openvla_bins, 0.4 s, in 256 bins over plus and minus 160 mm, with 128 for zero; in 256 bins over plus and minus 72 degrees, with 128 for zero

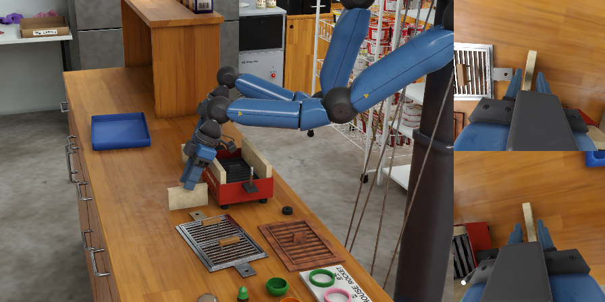R -92 -40 1982, -43 87 23, -30 -38 87, 32. L -109 87 1698, -40 88 25, -31 -38 87, 32. Base. Camera 839, 0 -92 -40

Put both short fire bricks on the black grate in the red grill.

128 141 134 128 128 128 88 128 140 134 128 128 128 86 128 128 128
